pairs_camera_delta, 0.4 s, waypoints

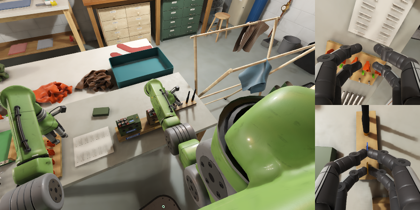R 121 -8 925, 57 30 77, 38 73 -57, 0, tips 18 -6 146, 18 6 146, -18 7 146, -18 -7 146. L -437 135 656, 0 62 79, 69 57 -45, 19, tips 18 18 146, 18 -17 146, -18 -18 147, -18 17 147. Base. Camera 1618, 0 -62 -79

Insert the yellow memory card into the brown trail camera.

R: position x=-1 y=-24 z=-37 thumb thumb_x=+0 thumb_y=+2 thumb_z=-1 index index_x=+0 index_y=-3 index_z=-1 middle middle_x=+0 middle_y=-4 middle_z=-2 ring ring_x=+0 ring_y=+5 ring_z=-2 | L: position x=+0 y=+0 z=+0 grip=+1 thumb thumb_x=+0 thumb_y=+0 thumb_z=+0 index index_x=+0 index_y=+0 index_z=+0 middle middle_x=+0 middle_y=+0 middle_z=+0 ring ring_x=+0 ring_y=+0 ring_z=+0
